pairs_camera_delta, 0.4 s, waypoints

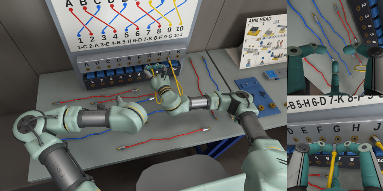R 36 -137 888, -35 -74 57, 75 14 64, 9, tips 0 -14 132, 10 5 133, -11 6 132. L -98 76 768, -26 3 96, -18 -98 -2, 42, tips 0 29 132, 25 -14 132, -25 -14 132. Base. Camera 1698, 3 -57 -82

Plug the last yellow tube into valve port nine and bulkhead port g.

R: position x=-1 y=-14 z=+12 rotation rx=+3.0 ry=+2.9 rz=+4.9 grip=-9 thumb thumb_x=+0 thumb_y=+8 thumb_z=-5 index index_x=-12 index_y=-6 index_z=-9 middle middle_x=+12 middle_y=-7 middle_z=-9 | L: position x=+0 y=+0 z=+0 grip=+1 thumb thumb_x=+0 thumb_y=-1 thumb_z=+0 index index_x=+0 index_y=+0 index_z=+0 middle middle_x=+0 middle_y=+0 middle_z=+0 | base forward=+0 left=+0 turn_left=+0.0
